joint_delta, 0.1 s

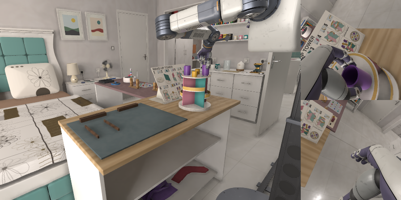R joints 106 96 -65 129 -86 92 -146, 370 -390 542, 0 0 -100, 100 0 0, 96, tips 15 -12 123, 21 106 124, 4 106 125, -13 107 122, -28 104 102. L joints 79 29 -94 121 42 -72 70, 458 -14 283, 0 -1 -100, -87 49 -1, 38, tips 15 -20 124, 25 -73 126, 6 -72 125, -10 -42 56, -22 -41 51. Torso joints 858. Base. Camera -324 876 403, 82 -49 -29, -51 -86 -3

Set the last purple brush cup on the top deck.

L498498497499494497500486t503482496i499511498m500509498r500500500l500500500 B500500500
